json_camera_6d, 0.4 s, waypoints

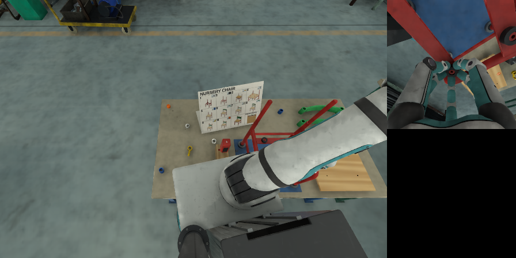R 543 159 786, 0 47 88, 100 -1 0, 22, tips 0 -18 146, 18 -6 146, 12 16 146, -12 16 146, -17 -6 146. Base. Head -12 62. Camera 1033, 0 -47 -88
{"arm": {"position": [0.543, 0.159, 0.786], "rotation": [-0.006, -0.883, 0.470, 1.000, -0.007, -0.001], "gripper": 0.022, "thumb": [0.000, -0.018, 0.146], "index": [0.018, -0.006, 0.146], "middle": [0.012, 0.016, 0.146], "ring": [-0.012, 0.016, 0.146], "little": [-0.017, -0.006, 0.146]}, "base": [0.000, 0.000, 0.000], "head": [-0.210, 1.082]}

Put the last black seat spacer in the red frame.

{"arm": {"position": [0.542, 0.158, 0.785], "rotation": [-0.005, -0.883, 0.470, 1.000, -0.006, 0.000], "gripper": 0.027, "thumb": [0.000, -0.021, 0.146], "index": [0.020, -0.006, 0.147], "middle": [0.013, 0.019, 0.147], "ring": [-0.013, 0.018, 0.147], "little": [-0.020, -0.006, 0.147]}, "base": [0.000, 0.000, 0.000], "head": [-0.192, 1.081]}
